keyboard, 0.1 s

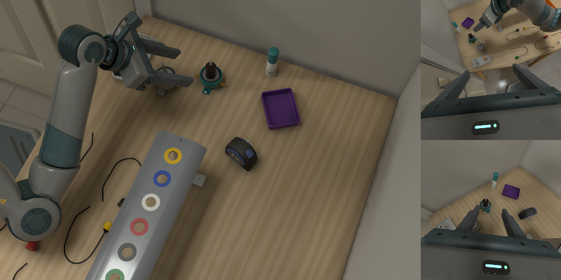R -75 1106 685, 65 71 27, 38 0 -93, 66. L -367 968 842, 47 81 -36, -59 -2 -81, 128. Camera 1260, -1 91 42, 100 1 0

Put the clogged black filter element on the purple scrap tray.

R> d8 f12 w7
